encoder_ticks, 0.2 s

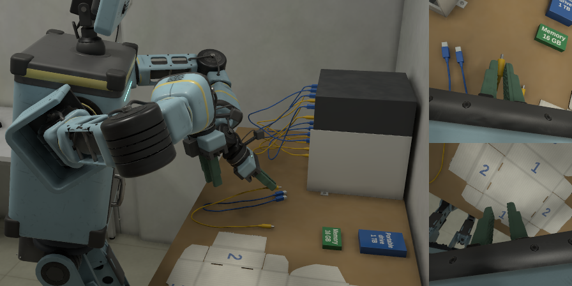R joints 132 58 -106 140 97 -82 50, 323 -221 1116, 19 1 -98, 49 -87 9, 22. L joints 102 19 -116 110 33 -74 109, 504 48 953, 71 -3 -70, -4 -100 0, 10. Torso joints 500. Base. Camera 279 -1239 1632, 4 92 -39, 100 -5 -2
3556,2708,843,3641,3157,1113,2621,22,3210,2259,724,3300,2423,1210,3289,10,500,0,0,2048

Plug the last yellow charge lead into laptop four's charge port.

3553,2707,841,3640,3156,1114,2622,22,3274,2302,746,3373,2476,1200,3260,0,501,0,0,2048
